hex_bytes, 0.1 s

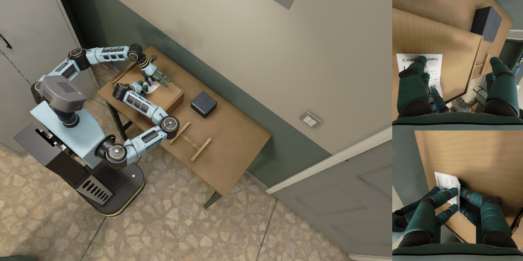R -166 1349 800, 41 74 53, -47 67 -57, 0, tips 18 -5 130, 19 7 129, -19 7 129, -19 -5 130. L -81 1314 830, 54 80 -27, 71 -60 -37, 112, tips 18 66 131, 19 -63 132, -19 -65 131, -19 66 131. Base. Camera 1486, 9 92 38, 99 -10 0

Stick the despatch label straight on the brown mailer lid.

800800800800800800FFF8008008008008008008008008008008008007F27FC7FB7EC831827000800800800800800800800800800800800800800800800
